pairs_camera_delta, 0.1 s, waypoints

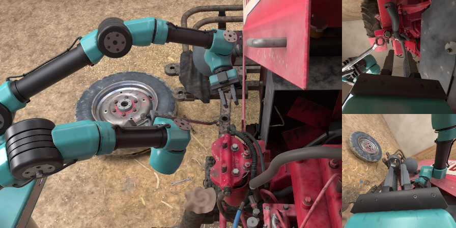R -48 9 1291, -20 -56 81, 31 -82 -49, 12. L 198 -41 1393, 17 91 -38, 93 -28 -25, 25. Camera 1972, -9 -67 -74

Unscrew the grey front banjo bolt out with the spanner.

R: position x=+21 y=-32 z=-1 rotation rx=+7.9 ry=+0.8 rz=+15.2 grip=-12 | L: position x=+0 y=+0 z=-1
